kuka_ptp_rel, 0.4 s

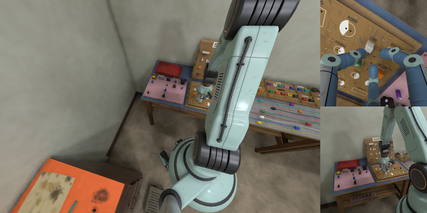R joints 46 30 121 2 24 -90, 245 -315 67, -7 -5 -100, 73 67 -9, 27, tips 0 -22 147, 18 10 147, -18 10 147. Torso joints 268. Base. Head -32 61. Camera 28 175 728, 41 -26 -87, -53 -85 0

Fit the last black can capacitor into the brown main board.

PTP_REL {A1 -13.56, A2 -1.38, A3 -1.34, A4 0.78, A5 1.56, A6 12.83}
GRIP(27.3)
SET_index({index_x -1.3, index_y -0.3, index_z 0.1})
